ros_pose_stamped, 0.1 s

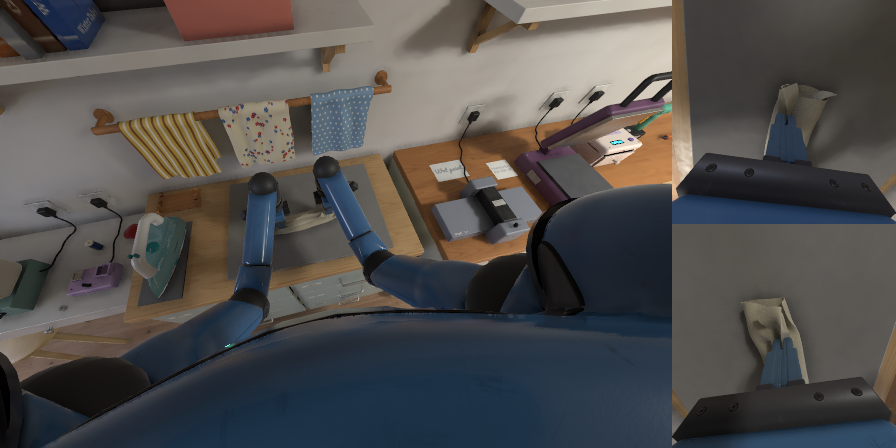R 538 -90 912, 0 0 -100, -100 -8 0, 2. L 517 90 912, -1 0 -100, 100 7 -1, 2. Base. Camera 94 -15 1629, 46 -11 -88, -23 -97 0
right_pose: {position: {x: 0.5376, y: -0.0896, z: 0.9118}, orientation: {x: -0.734, y: 0.680, z: 0.001, w: 0.002}}
right_gripper: {position: 0.0021}
left_pose: {position: {x: 0.5166, y: 0.0898, z: 0.9120}, orientation: {x: -0.681, y: -0.733, z: 0.003, w: 0.001}}
left_gripper: {position: 0.0020}
base: {forward: 0.0000, left: 0.0000, turn_left: 0.000}

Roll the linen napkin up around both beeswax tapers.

right_pose: {position: {x: 0.5325, y: -0.0904, z: 0.9104}, orientation: {x: -0.733, y: 0.680, z: 0.000, w: 0.002}}
right_gripper: {position: 0.0030}
left_pose: {position: {x: 0.5118, y: 0.0900, z: 0.9107}, orientation: {x: -0.682, y: -0.732, z: 0.002, w: 0.002}}
left_gripper: {position: 0.0030}
base: {forward: -0.0002, left: 0.0000, turn_left: 0.000}
